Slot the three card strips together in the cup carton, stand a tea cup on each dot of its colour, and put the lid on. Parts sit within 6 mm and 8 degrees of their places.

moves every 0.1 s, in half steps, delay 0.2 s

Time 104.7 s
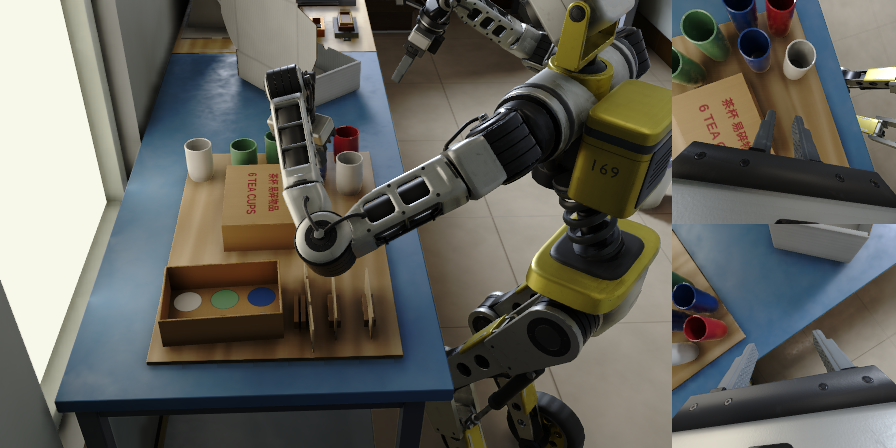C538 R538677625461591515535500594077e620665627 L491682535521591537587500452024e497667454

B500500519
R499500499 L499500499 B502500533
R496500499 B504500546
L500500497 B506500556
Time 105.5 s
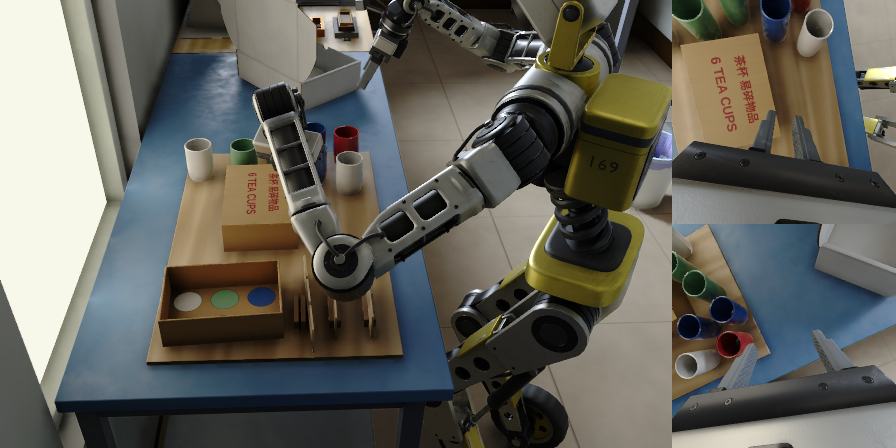C538 R512677609458591506514500599077e588665628 L485681511512591541596500471024e511667431

B506500576
L500500500 B506500573
B506501568
B505500560
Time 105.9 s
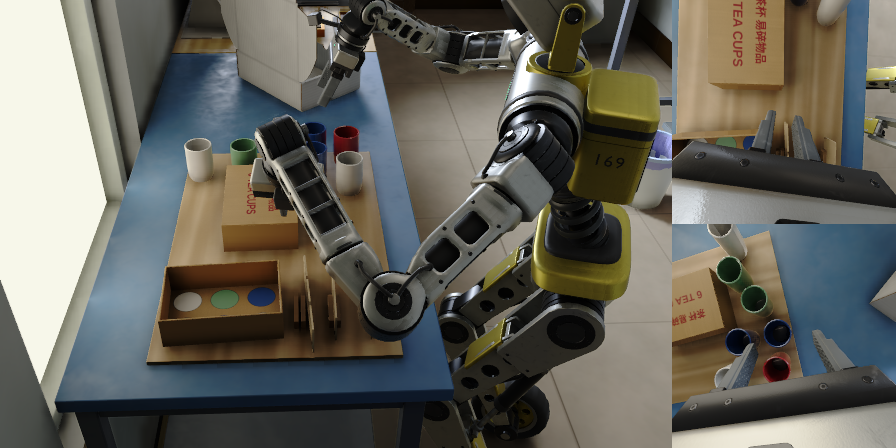C538 R490677587458591497492500600077e560665622 L486681485503591542600500493024e528667413

B504500550
B503500539
R501500501 B503500526
R501500501 L499500501 B501500513
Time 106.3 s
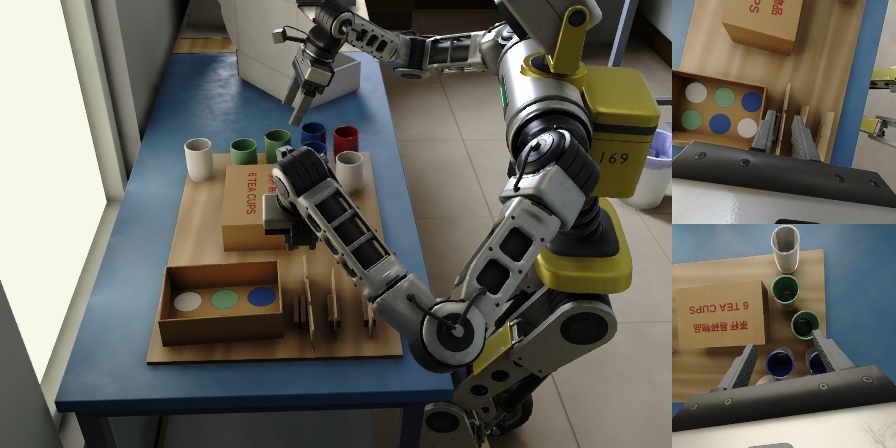C538 R477677567459591490475499597077e541665615 L490681466496591542599500510024e543667403

R501500504 L499500504
hold
hold
hold
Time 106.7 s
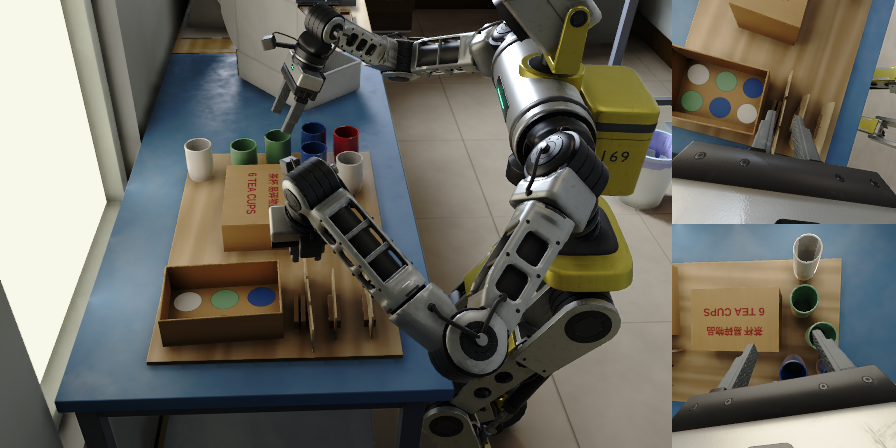C538 R475677563459591488472499596077e539665614 L491681463494591542599500514024e545667402

hold
L501510501
L501524501
L501546501500502500500
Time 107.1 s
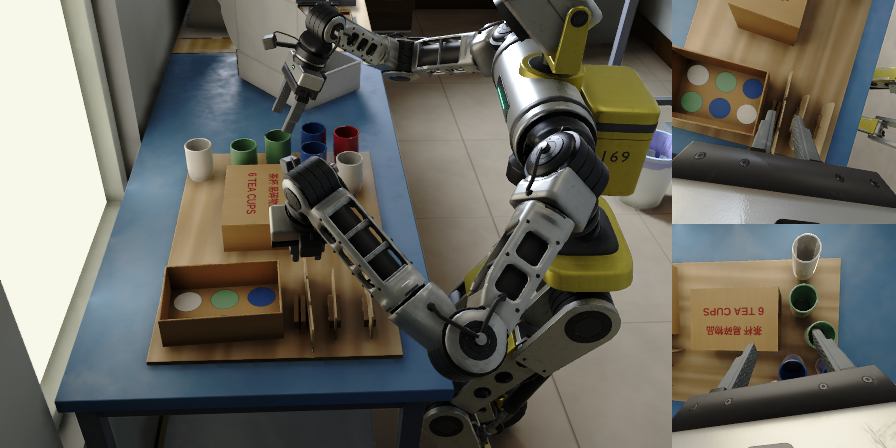C538 R475677563459591488472500596077e539665614 L491682463494591542599500514024e545667402

L501562504
L503572506500502500500
L503574506500502500500
L501566501
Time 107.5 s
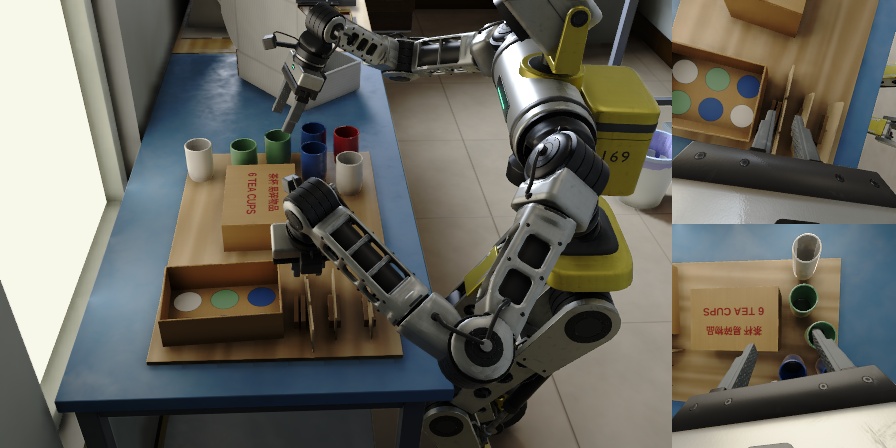C538 R475677563459591488472500596077e539665614 L491694464495591542599500512024e549671401

L501552501
L500532500
L499516501
L500508500
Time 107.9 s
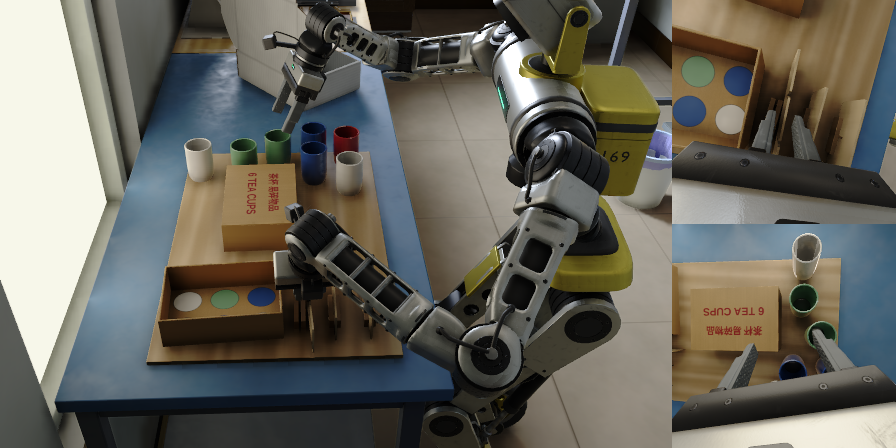C538 R475677563459591488472500596077e539665614 L492705464495591542599500512024e552674402

hold
hold
L500498500500502500476
hold
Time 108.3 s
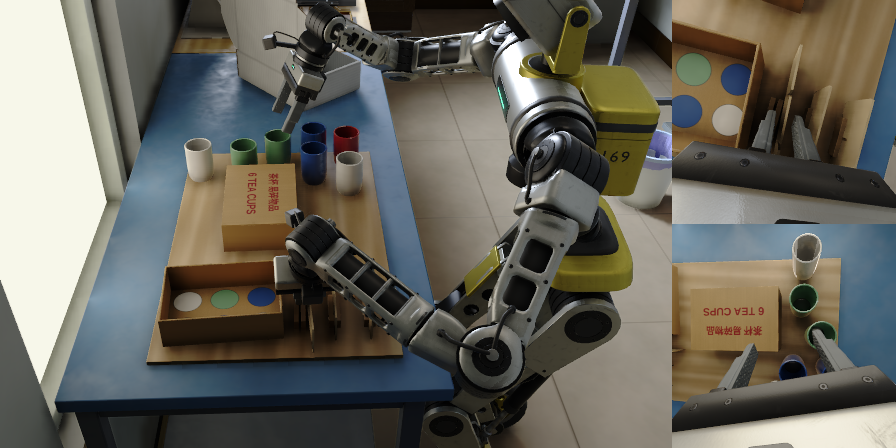C538 R475677563459591488472500596077e539665614 L492706464495591542599500512024e552674402

L499500501500500500500
hold
L500498500
L500490500
L500476500
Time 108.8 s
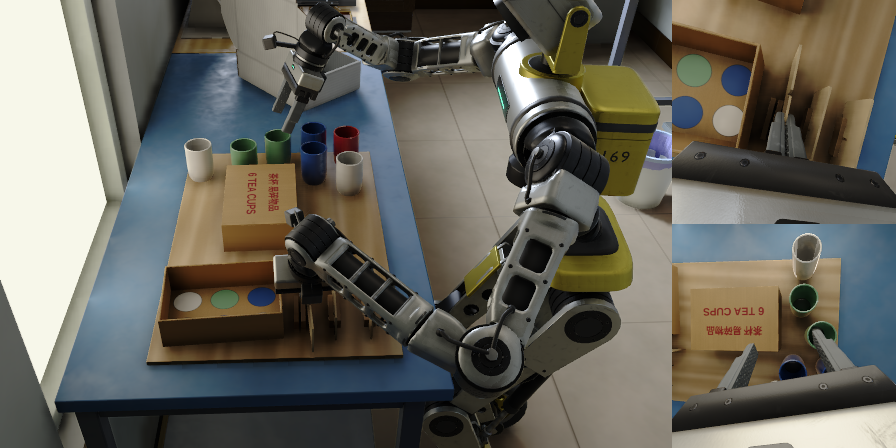C538 R475677563459591488472500596077e539665614 L492706464495591542599500511002e552674402

L500456500500498500500
L500440500500496500500
L499436499500488500500
L497442500500480500500
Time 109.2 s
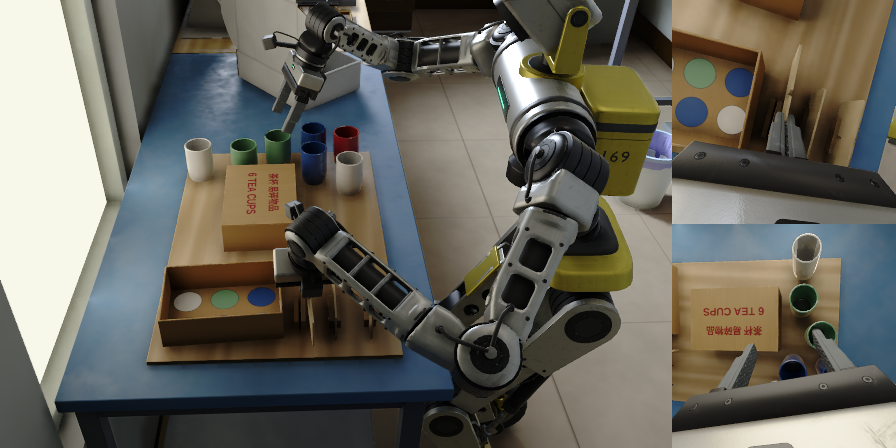C538 R475677563459591488472500596077e539665614 L492699464495591542599500512002e550672401

L493456499500470500500
L487472499500464500500e494500503
L477484500500462500500
L469494501500462500500
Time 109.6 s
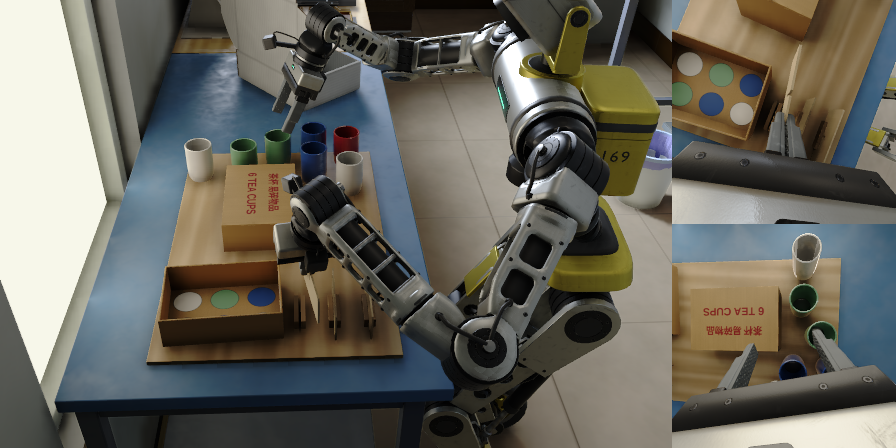C538 R475677563459591488472500596077e539665614 L491688464487591540596500529002e548669401

L463498501500462500500
L463500501500462500500
L463500501500462500500
L463500501500460500500
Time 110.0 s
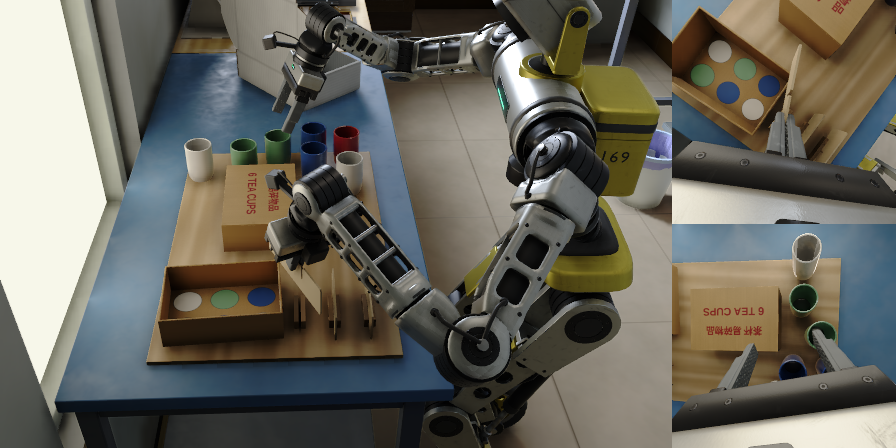C538 R475677563459591488472500596077e539665614 L484687464477591535584500555001e545670403

L463500498500460500500
L463500498499462501500
L463500498499462501500
L465500499500462500500
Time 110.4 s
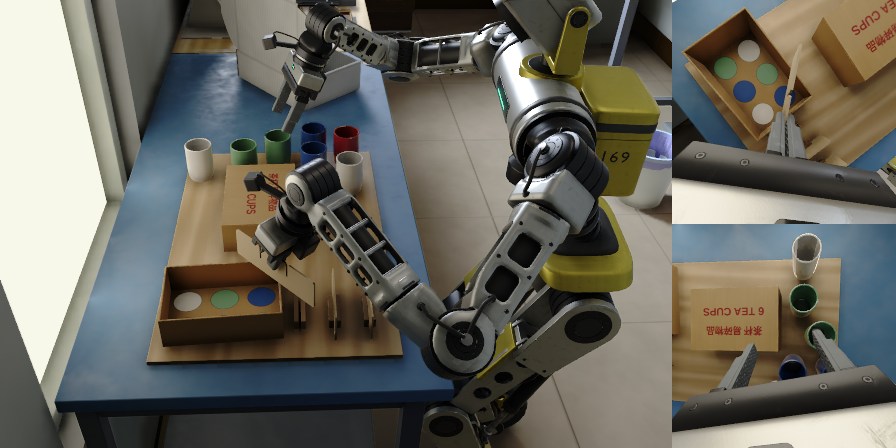C538 R475677563459591488472500596077e539665614 L476687464468591527565500576001e541671407

L466500498500462500500
L466500498500462500500
L465500499500462500500
L465500499499462501500
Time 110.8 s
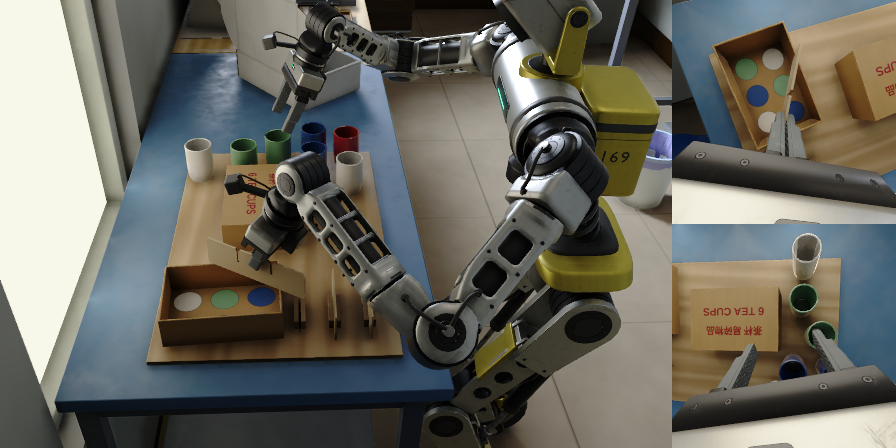C538 R475677563459591488472500596077e539665614 L469687463462591517541500591001e536671412

L467504499499462501500
L469506498500462500500
L469508498500464500500
L472508498501466501500e480488517
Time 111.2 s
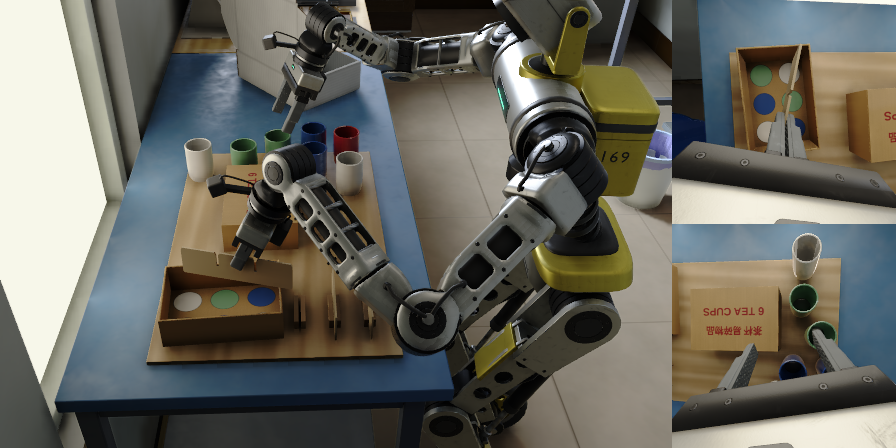C538 R475677563459591488472500596077e539665614 L461688463458591505513500599001e531671418

L479508499500474500500e486484509
L486504497499482501500e490486504
Le496494501
hold
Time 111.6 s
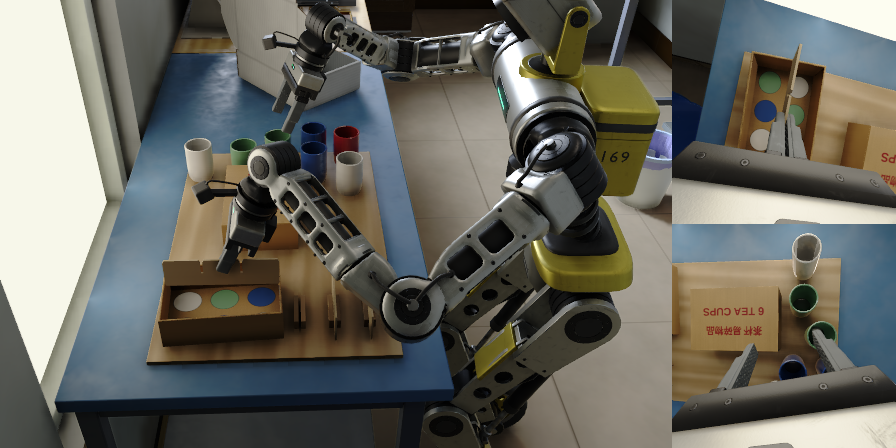C538 R475677563459591488472500596077e539665614 L456689463458591496491500600001e528669421

hold
L501502501
L501506501
L503512500
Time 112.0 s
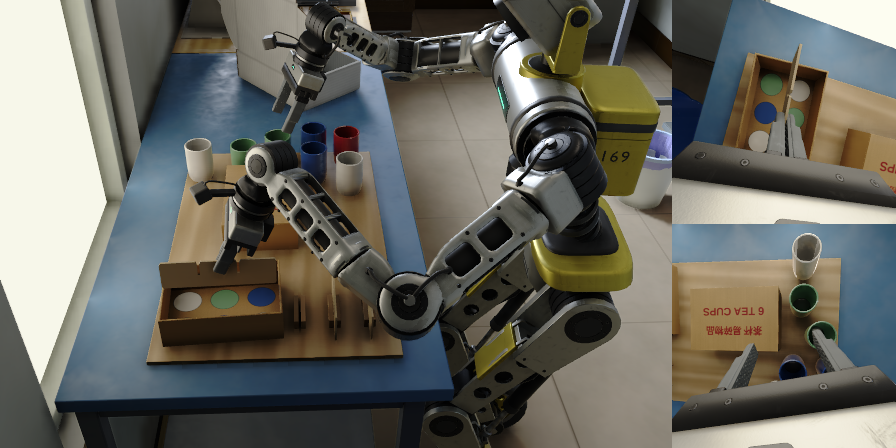C538 R475677563459591488472500596077e539665614 L456689463458590495489500599001e528669421

L503516500
L503526500
L501534501
L501544501501500499500
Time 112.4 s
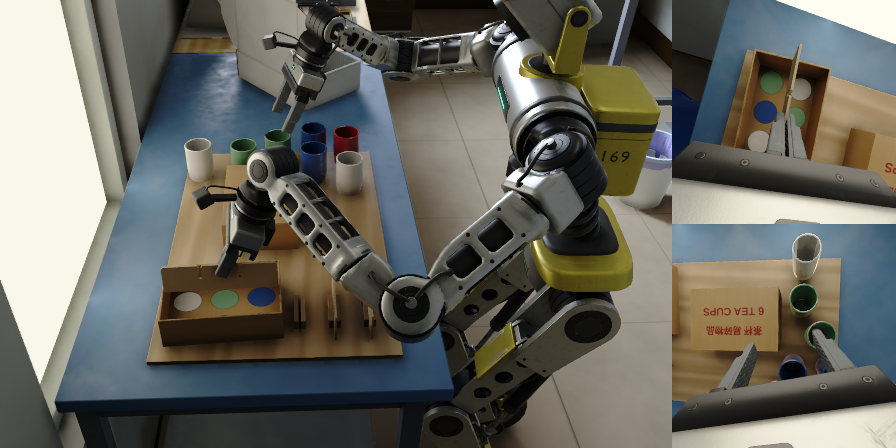C538 R475677563459591488472500596077e539665614 L456693463458590495489500599001e529670421

L500546500
L501542499
L500534500
L500522500
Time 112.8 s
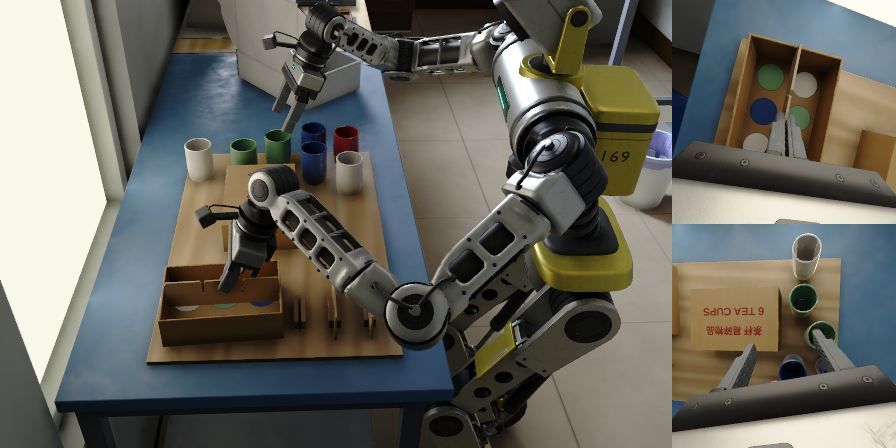C538 R475677563459591488472500596077e539665614 L456702463458591496489500599001e531674420

L500512500500500500523
hold
hold
hold
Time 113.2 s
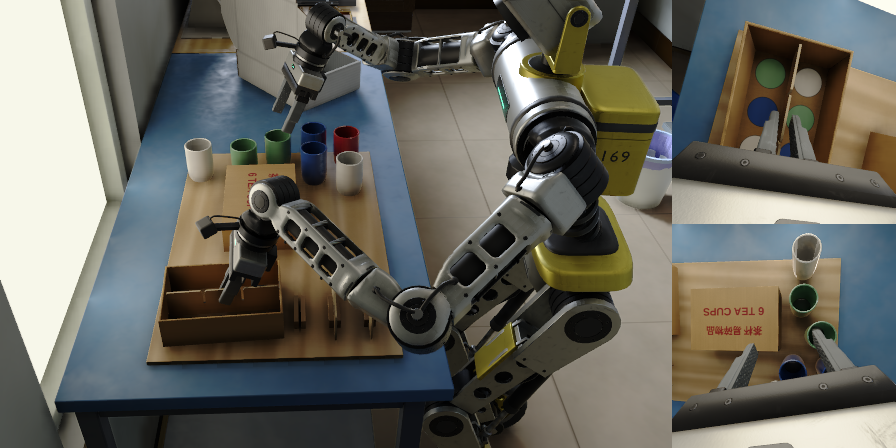C538 R475677563459591488472500596077e539665614 L456705463458591496489500599024e532675420

L500498500
L500490500
L500480500500502500500
L500466500500508500500
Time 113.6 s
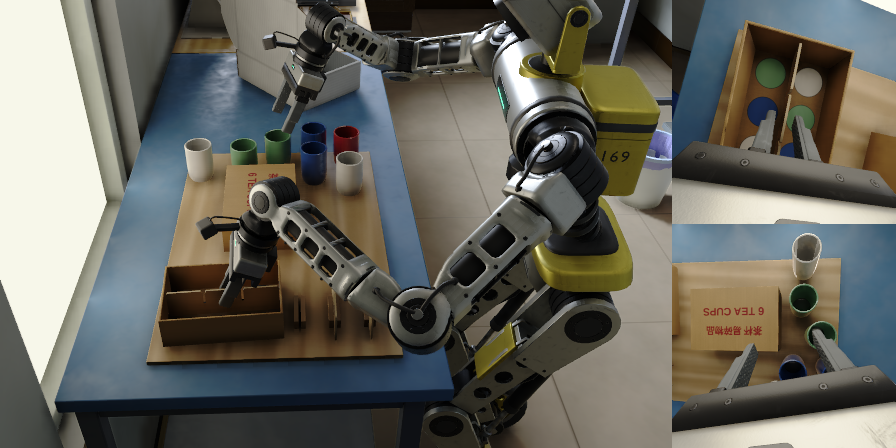C538 R475677563459591488472500596077e539665614 L456705463458591496489500599024e532675420

L499456501500516500500
L500452503500524500500
L501454504500532500500
L506460503500536500500
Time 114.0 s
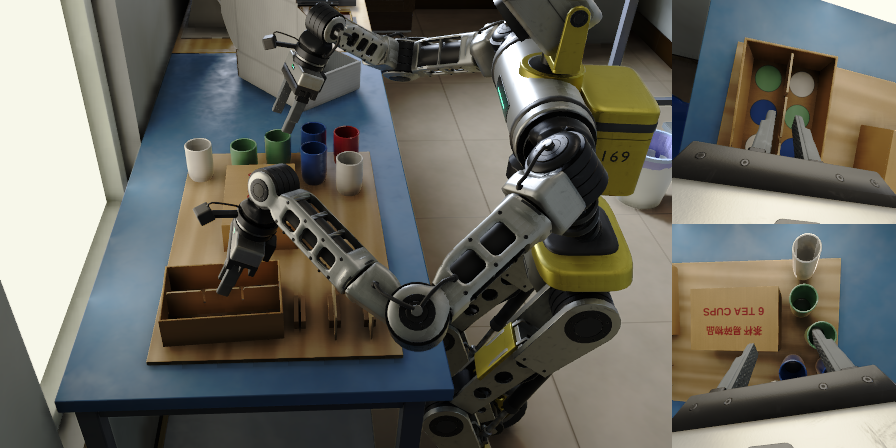C538 R475677563459591488472500596077e539665614 L456696463458591500500500600024e531671419

L513468501500538500500
L524480498500538500500
L534492497500538500500
L541500495500538500500
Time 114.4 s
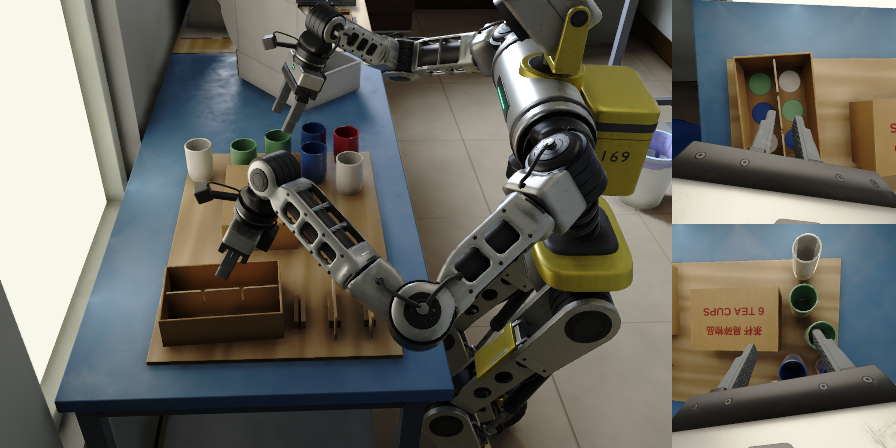C538 R475677563459591488472500596077e539665614 L459689463459591511527500596024e532667414

L545502494500538500500
L545502494501536499500
L545502494501536499500
L545504494500538500500
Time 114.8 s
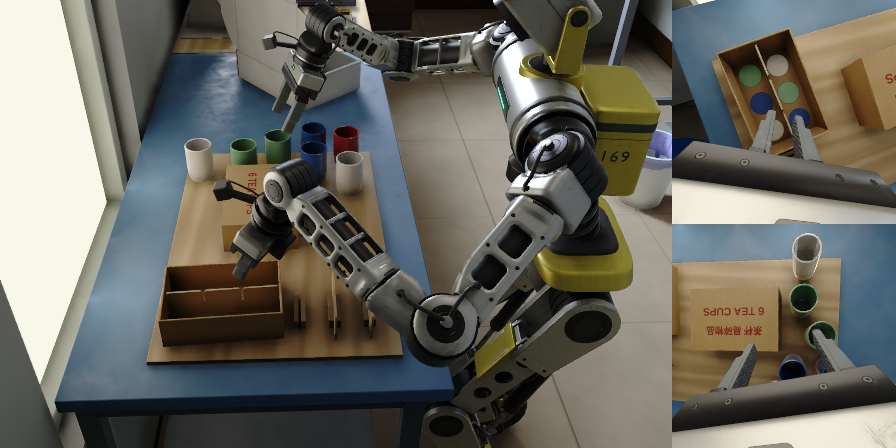C538 R475677563459591488471500596077e539665614 L468689462464591522552500585024e539667407

L545502494500538500500
L547502492500538500500
L547502492501538499500
L548504494501538499500
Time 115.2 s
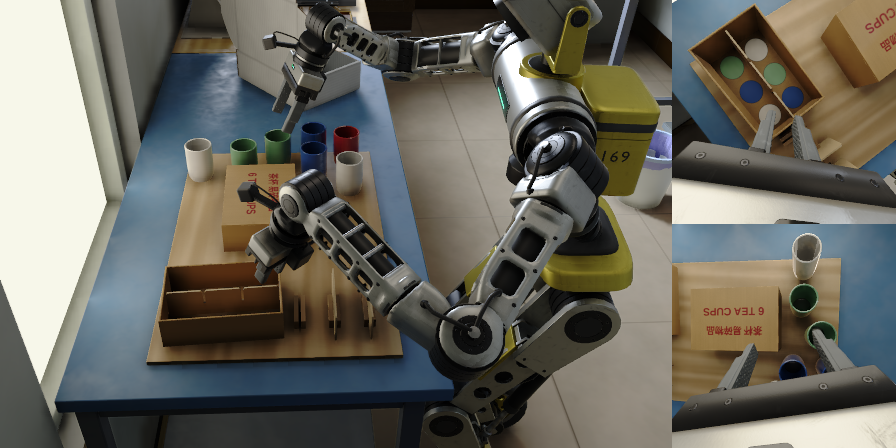C538 R475677563459591488472500596077e539665614 L478690461471591531574500567024e546665400

L547504492500536500500
L547502492500536500500
L547502492500538500500
L547502492500538500500
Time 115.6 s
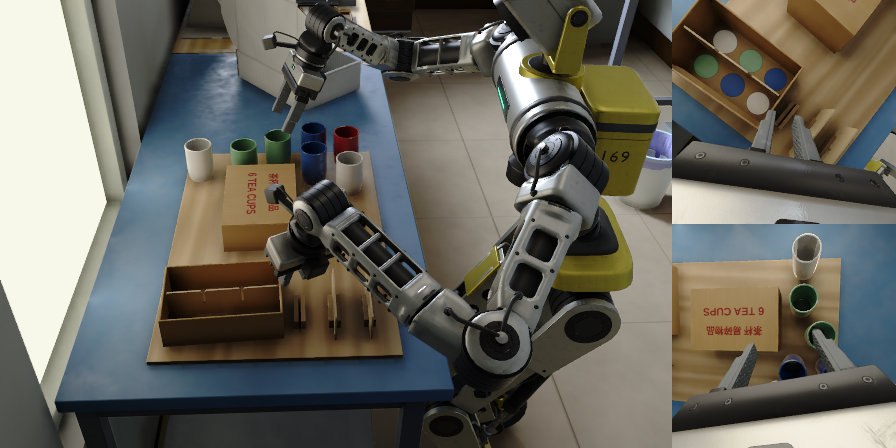C538 R475677563459591488472500596077e539665614 L488690459481591538589500545024e552662395

L547502492500538500500
L547502492500536500500
L541502492500532500500
L530502492500524497500
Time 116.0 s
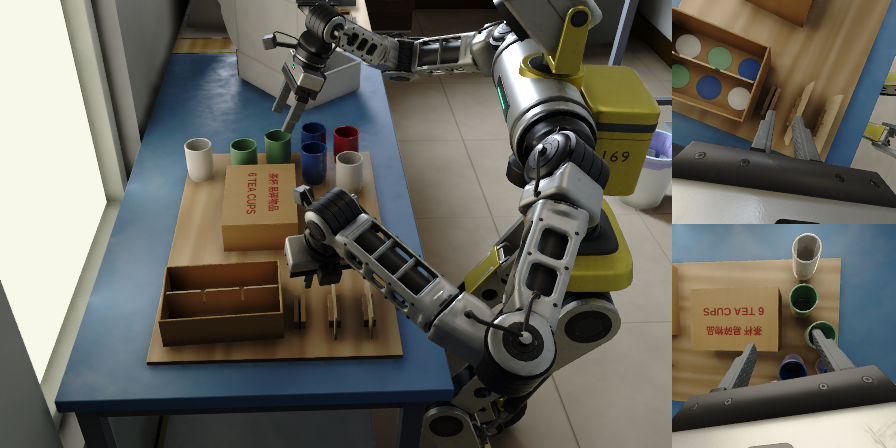C538 R475677563459591488472500596077e539665614 L498691457492590542598501518024e558659391

L521502495500516497500
L510502498500508500500
L503500500
hold
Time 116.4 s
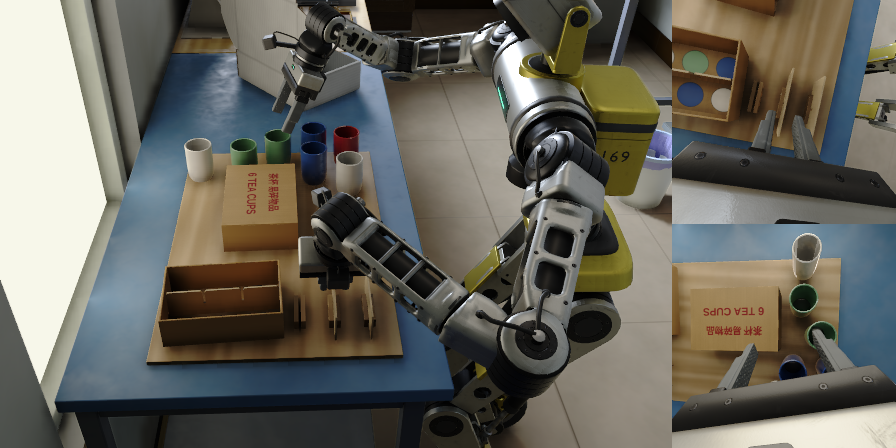C538 R475677563459591488472500596077e539665614 L503691456498591542600500505024e560658390

hold
L500510500
L501524499
L501540499
L501552499
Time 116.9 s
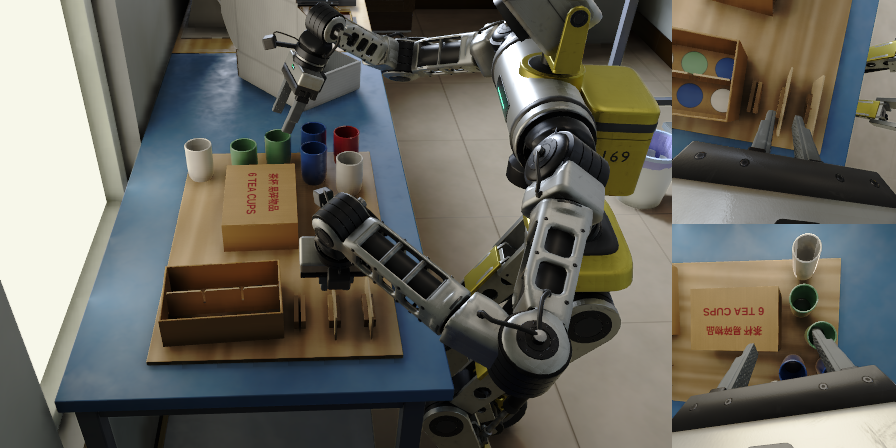C538 R475677563459591488472500596077e539665614 L503693456498591542600500505024e560658390

L500554500
L499546499
L500530500
L500516500
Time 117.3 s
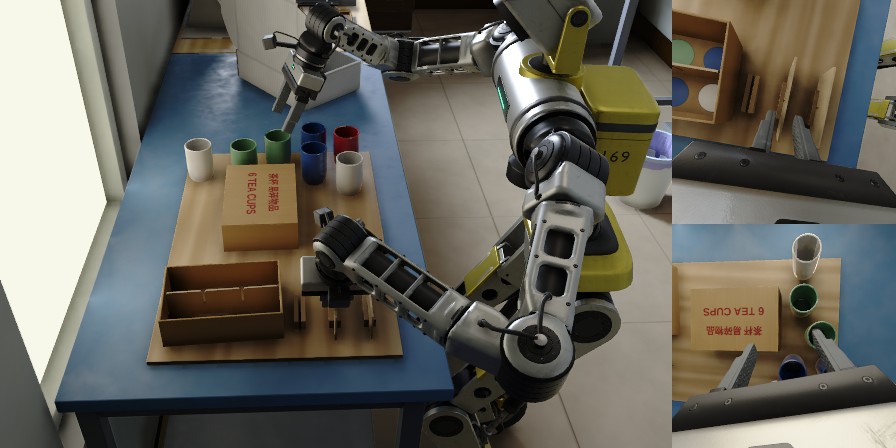C538 R475677563459591488472500596077e539665614 L503703456498590542600500505024e562661390

L500506500
hold
L500500500
L500500500500500500476
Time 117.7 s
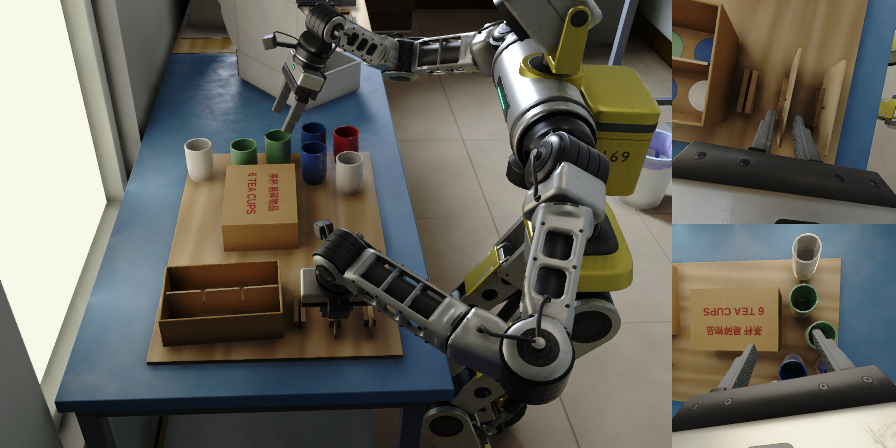C538 R475677563459591488472500596077e539665614 L503706456498590542600500505024e563661390

hold
hold
hold
L500498500
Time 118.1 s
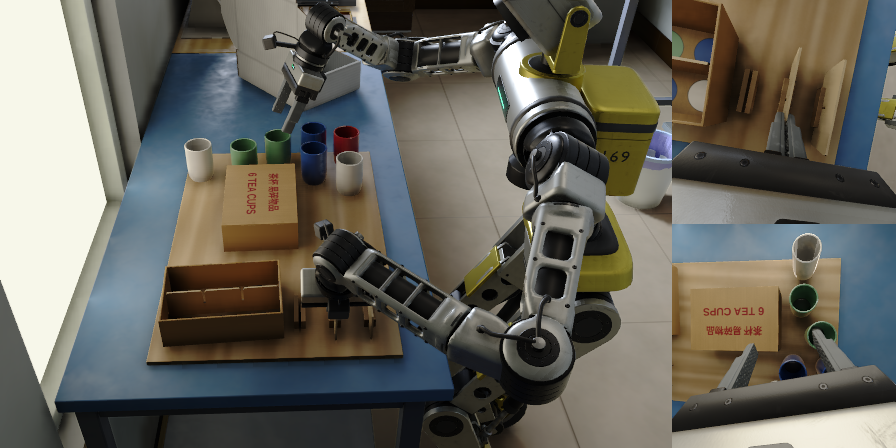C538 R475677563459591488472500596077e539665614 L503706456498590542600500505002e563661390

L500492500
L500480500
L500462500
L497446500
L492436500
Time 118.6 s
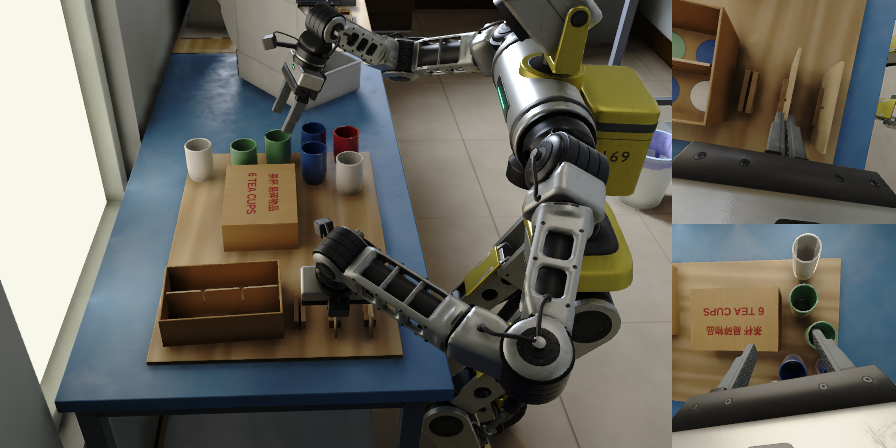C538 R475677563459591488472500596077e539665614 L503703456498590543600500505001e562660390

L480434500
L456448499499498499500
L434466500
L415484499500498500500
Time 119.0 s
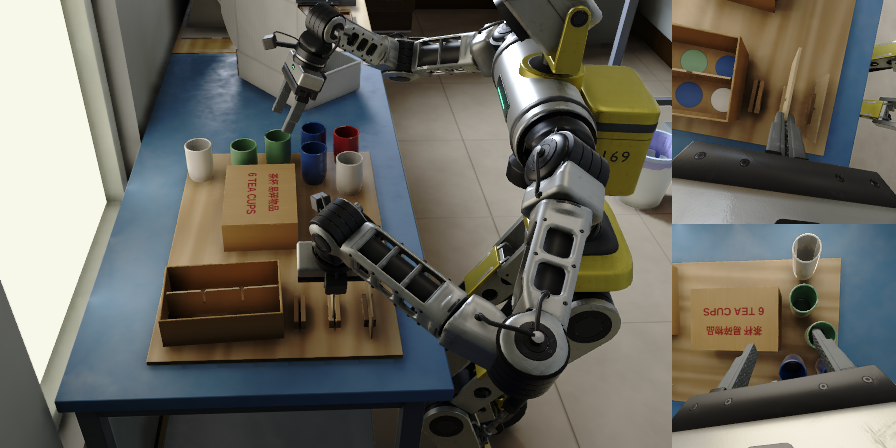C538 R475677563459591488472500596077e539665614 L500690456497591542600500505001e556660392

L404496499501496501500
L400502497
L398502499499496501500
L398502499
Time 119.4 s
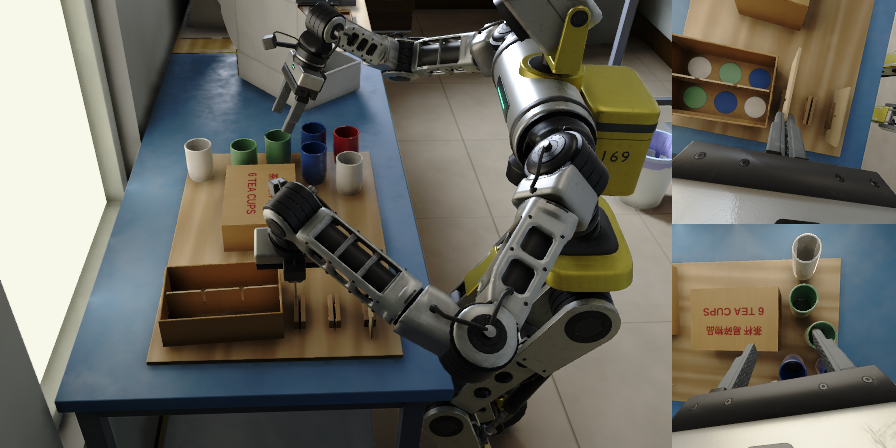C538 R475677563459591488472499596077e539665614 L482687456497590543600499508002e541662402

L400504497499496501500
L405508497
L414510497
L436510497499498501500
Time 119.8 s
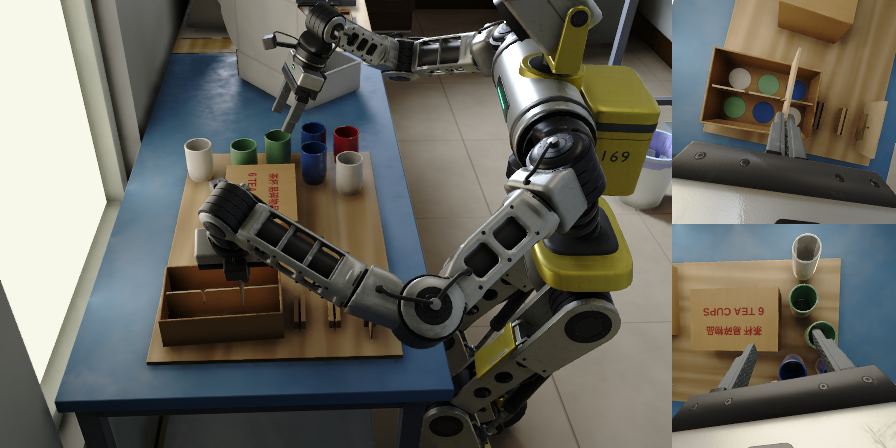C538 R475677563459591488472499596077e539665614 L460687456497591542600499510002e527659415

L459510496
L480508498
L493502499500498503500
hold
